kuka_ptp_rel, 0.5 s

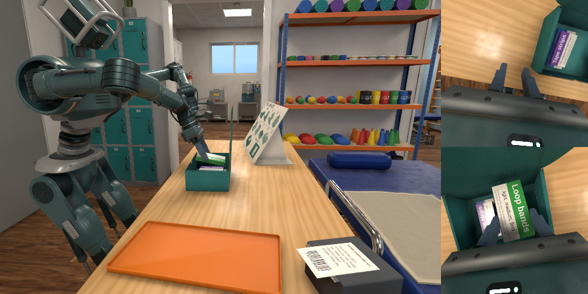R joints 95 23 -109 103 -116 68 -93, 508 -51 116, 44 2 -90, 2 -100 -1, 58. L joints 108 47 -118 119 79 -67 75, 444 185 140, 26 0 -97, 1 -100 0, 30. Torso joints 398. Base. Camera 656 -975 386, -10 96 -25, 100 10 -1

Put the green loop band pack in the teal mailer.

R: PTP_REL {A1 -4.19, A2 -1.24, A3 -2.34, A4 -1.29, A5 -5.05, A6 -2.18, A7 2.81}
R: GRIP(55.4)
